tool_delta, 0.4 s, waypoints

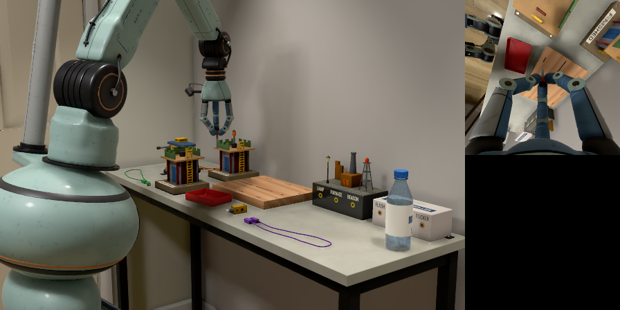R -48 244 1709, 1 100 0, 82 -1 57, 8, tips 0 -11 146, 11 6 146, -10 6 146. Camera 1121, 0 18 98, 100 1 0

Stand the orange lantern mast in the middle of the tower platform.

R589460488500501500492t500511494i485492490m515492491
